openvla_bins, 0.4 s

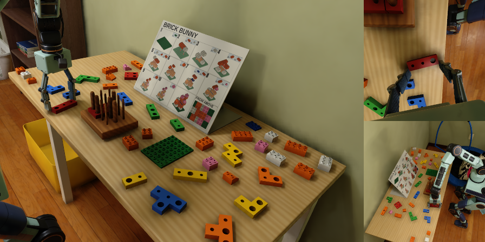R -433 -73 1023, -8 85 53, -56 40 -73, 88. Base. Camera 539, 7 -84 -53

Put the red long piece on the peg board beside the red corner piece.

128 125 126 128 128 128 147 128 128 128
